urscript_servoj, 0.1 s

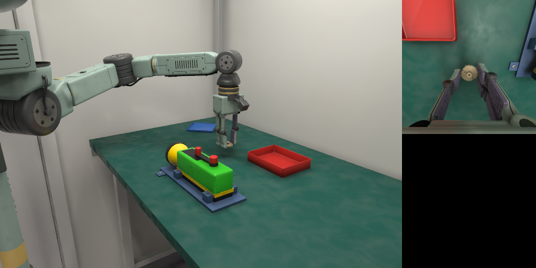R joints -23 99 86 93 81 94 37, 720 -220 57, -1 0 -100, -95 30 1, 34. Torso joints 600. Base. Camera -29 -739 376, 73 61 -31, 64 -77 -2
servoj([-0.3986, 1.7242, 1.5041, 1.6147, 1.4075, 1.6337, 0.6491])
rq_move(183)
set_torso([0.600])
set_base([0.000, 0.000, 0.0000])

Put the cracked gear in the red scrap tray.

servoj([-0.2376, 1.7329, 1.5217, 1.4488, 1.4148, 1.6379, 0.6549])
rq_move(201)
set_base([0.000, 0.000, -0.0001])
